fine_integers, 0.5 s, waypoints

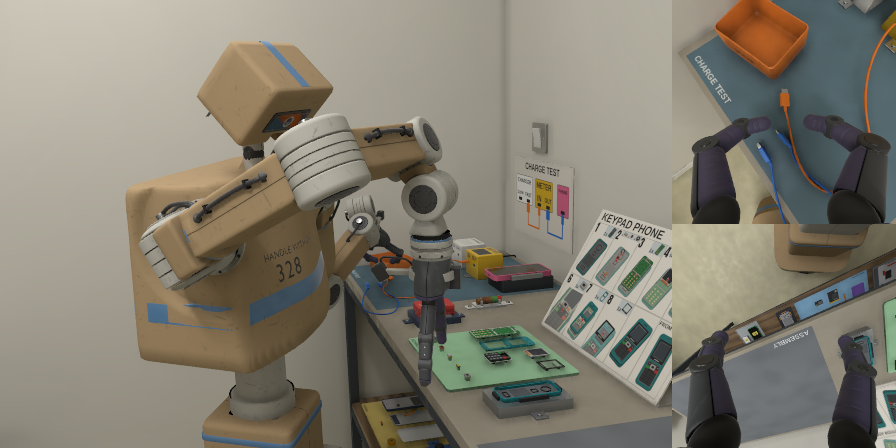R 368 -177 187, 0 0 -100, 0 100 0, 126, tips 0 -74 146, 0 74 147. L 73 726 67, 9 61 -79, 99 -14 0, 34, tips 0 29 131, 0 -22 131. Base. Camera 525 -1085 581, -30 93 -21, 95 30 -5
36844,-17750,18695,-3,-31396,17,12610,0,-7441,14611,0,7366,14673,7306,72581,6692,-19849,-17227,-6778,3411,0,2900,13055,0,-2171,13084,0,0,0

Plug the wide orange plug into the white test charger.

36848,-17753,18691,-4,-31386,27,12610,0,-7436,14613,0,7360,14675,7244,72392,4053,-20287,-17858,-5920,2584,0,2148,13021,0,-2091,13083,0,-2,0
